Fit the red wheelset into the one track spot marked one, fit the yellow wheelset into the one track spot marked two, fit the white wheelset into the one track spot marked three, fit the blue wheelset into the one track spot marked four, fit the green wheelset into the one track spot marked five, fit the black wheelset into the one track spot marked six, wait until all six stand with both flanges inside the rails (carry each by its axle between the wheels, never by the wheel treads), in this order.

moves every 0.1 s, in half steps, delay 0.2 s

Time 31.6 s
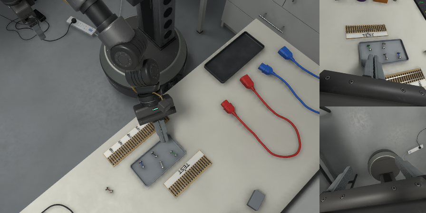C567 R383681399500600500433500574110e376600465 L495694304528571435408500461002e438606378

L470506542500464500500
L474514537500470500500
L479520529500476500500
L487526518500486500500
L493522507500494500500
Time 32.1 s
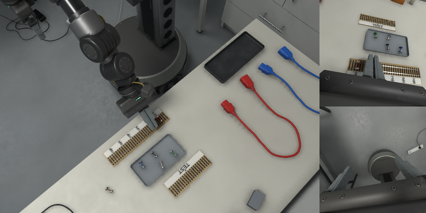C567 R383681399500600500433500574110e376600465 L487696314546571446424500435002e419614393

L500514502
hold
hold
L500500500
Le504496499
hold
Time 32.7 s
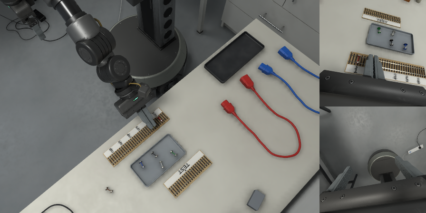C567 R383681399500600500433500574110e376600465 L486699315547571447426500433002e418616393

hold
hold
L500502502
L500506502
L500506500
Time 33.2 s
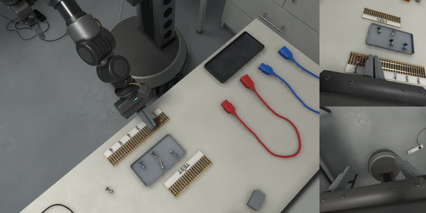C567 R383681399500600500433500574110e376600465 L486699315547571447426500433002e418616392

L500504500
L500502500
hold
hold
L500500500500498500506
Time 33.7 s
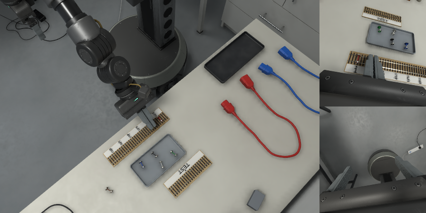C567 R383681399500600500433500574110e376600465 L486700315547571447426500433002e418617392

hold
hold
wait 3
L500486498500502500500
L503472490500504500504
L510468461500514500500
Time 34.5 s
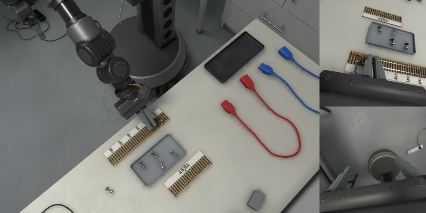C567 R383681399500600500433500574110e376600465 L486700315548571448426500432005e418617392

L519474426500526500500e552474449
L525488397500534500500e570480425
L529496389500538500513e579490417
L525506399500536500500e574502422
L520510418498528500500e564508435
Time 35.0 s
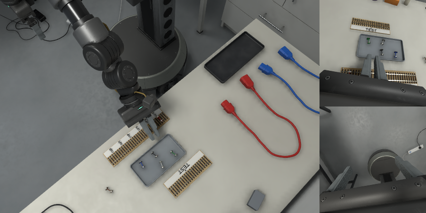C567 R383681399500600500433500574110e376600465 L489695302539571441417500445009e427612384

L512516449498518500500e541514456
L506520475498510500500
L501514492
hold
hold
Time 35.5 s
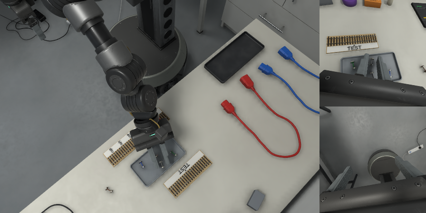C567 R383682399500600500433500574110e376600465 L494698285526571434407500463022e440614370

L500500502
hold
L500504500500500500487
L500510500
L500512500
L498510500
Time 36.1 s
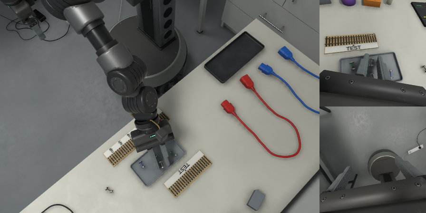C567 R383681399500600500433500574110e376600465 L494699284526570434407500464022e440615369

L498506500
hold
hold
hold
L500498502502500502497
